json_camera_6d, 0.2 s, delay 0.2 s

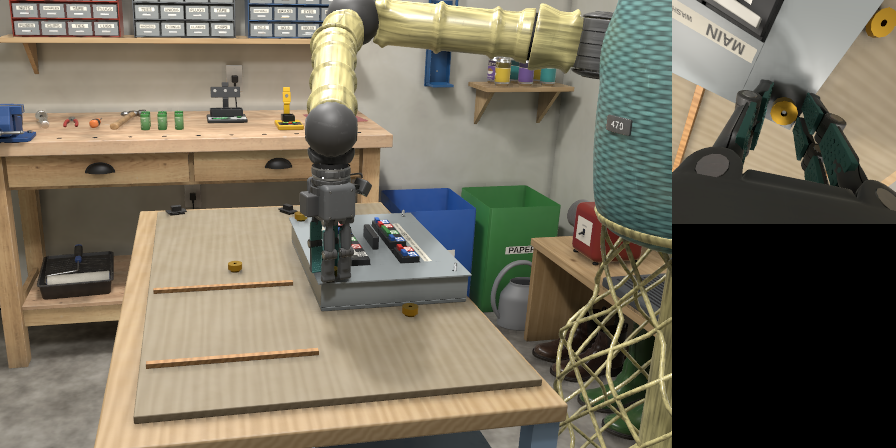R -10 69 1215, -1 95 31, 42 29 -86, 35. Base. Camera 528, 2 -95 -31
{"arm": {"position": [-0.010, 0.069, 1.215], "rotation": [0.909, -0.119, 0.400, 0.418, 0.285, -0.863], "gripper": 0.035}, "base": [0.000, 0.000, 0.000]}

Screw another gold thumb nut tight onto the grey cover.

{"arm": {"position": [-0.010, 0.069, 1.215], "rotation": [0.525, -0.254, 0.812, 0.851, 0.174, -0.496], "gripper": 0.021}, "base": [0.000, 0.000, 0.000]}
